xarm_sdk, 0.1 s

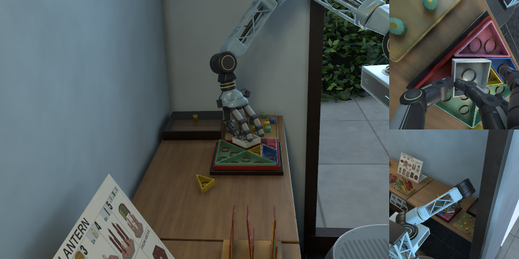R 644 -82 876, -16 19 -97, -59 77 24, 0, tips 0 -12 175, 30 94 176, 0 8 178, -30 95 176. Base. Camera 762 1536 1551, 3 -93 -37, -100 0 -6
arm.set_servo_cartesian([643.8, -82.4, 875.8, 165.9, -0.5, -142.3])
arm.set_gripper_position(0)
arm.move_thumb(0.0, -11.8, 175.0)
arm.move_index(30.3, 94.0, 175.9)
arm.move_middle(0.0, 8.0, 177.8)
arm.move_ring(-30.3, 95.5, 175.8)
base.move(0.0, 0.0, 0.0)

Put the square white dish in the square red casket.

arm.set_servo_cartesian([643.0, -82.0, 871.6, 165.9, -0.5, -142.2])
arm.move_thumb(0.0, 7.0, 165.3)
arm.move_index(30.3, 94.1, 175.8)
arm.move_middle(0.0, -22.8, 160.0)
arm.move_ring(-30.3, 95.1, 175.9)
base.move(0.1, 0.0, 0.0)
